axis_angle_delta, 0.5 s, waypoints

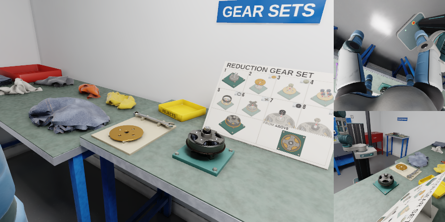R 284 -352 307, 0 0 -100, 0 100 0, 160, tips 0 -93 158, 93 0 158, 0 93 158, -93 0 158. Base. Camera 299 -330 371, 58 73 -36, 79 -61 4

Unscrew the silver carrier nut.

position: 0.2 0.1 0.0; rotation: -0.76 0.63 0.16 0.1
base: 2.2 0.0 2.7
